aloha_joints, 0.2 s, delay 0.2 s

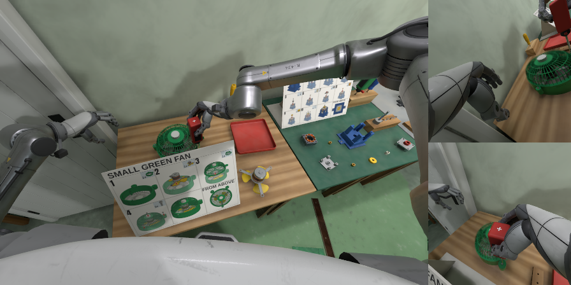R joints 88 39 -97 102 -119 18 -95, 515 115 247, -30 51 -80, 87 50 -1, 36, tips 14 24 134, 25 76 135, 7 76 136, -12 75 131. L joints -16 52 13 124 67 -48 -12, 500 459 203, 31 -15 -94, -85 39 -35, 64, tips 12 -11 134, 25 -91 135, 6 -91 135, -11 -91 131. Torso joints 884. Base. Head 5 56. Camera 126 9 731, 56 4 -83, 8 -100 0
[-0.281, 0.900, 0.221, 2.165, 1.163, -0.841, -0.216, 0.61, 0.012, -0.011, 0.134, 0.025, -0.091, 0.135, 0.006, -0.091, 0.135, -0.011, -0.091, 0.131, 1.531, 0.678, -1.696, 1.774, -2.069, 0.318, -1.659, 0.34, 0.014, 0.024, 0.134, 0.025, 0.076, 0.135, 0.007, 0.076, 0.136, -0.012, 0.075, 0.131, 0.884, 0.000, 0.000, 0.000, 0.082, 0.970]

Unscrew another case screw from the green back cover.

[-0.281, 0.899, 0.220, 2.165, 1.163, -0.841, -0.216, 0.62, 0.012, -0.010, 0.134, 0.025, -0.091, 0.135, 0.006, -0.091, 0.135, -0.011, -0.091, 0.131, 1.523, 0.681, -1.689, 1.780, -2.081, 0.326, -1.654, 0.20, 0.018, 0.066, 0.118, 0.023, 0.052, 0.127, 0.006, 0.062, 0.131, -0.012, 0.069, 0.130, 0.884, 0.000, 0.000, 0.000, 0.083, 0.969]
